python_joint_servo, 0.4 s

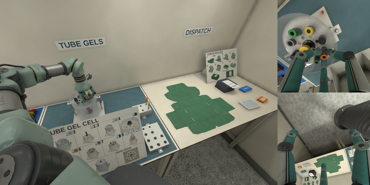R joints 5 115 19 106 -107 133 65, 308 -460 1345, 0 0 -100, 0 100 0, 142, tips 0 -82 147, 71 41 147, -71 41 147. L joints 106 84 -120 81 -113 90 -69, 377 625 1032, 0 0 -100, 78 -62 0, 16, tips 0 17 145, 14 -6 145, -14 -8 146. Torso joints 506. Base. Head 33 40. Camera 95 47 1550, 64 41 -65, 54 -84 0
right.servo_j([0.096, 2.006, 0.340, 1.854, -1.861, 2.314, 1.135])
right.gripper.move(0.142)
right.move_thumb(0.000, -0.082, 0.147)
right.move_index(0.071, 0.041, 0.147)
right.move_middle(-0.071, 0.041, 0.147)
left.servo_j([1.854, 1.467, -2.101, 1.421, -1.973, 1.579, -1.201])
left.gripper.move(0.016)
left.move_thumb(0.000, 0.017, 0.145)
left.move_index(0.014, -0.006, 0.145)
left.move_middle(-0.014, -0.008, 0.146)
torso.move(0.506)
base.move(0.000, 0.000, 0.000)
head.move(0.572, 0.701)

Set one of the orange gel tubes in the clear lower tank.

left.servo_j([1.866, 1.469, -2.096, 1.422, -1.984, 1.602, -1.210])
left.gripper.move(0.022)
left.move_thumb(0.000, 0.022, 0.147)
left.move_index(0.016, -0.009, 0.146)
left.move_middle(-0.014, -0.007, 0.146)
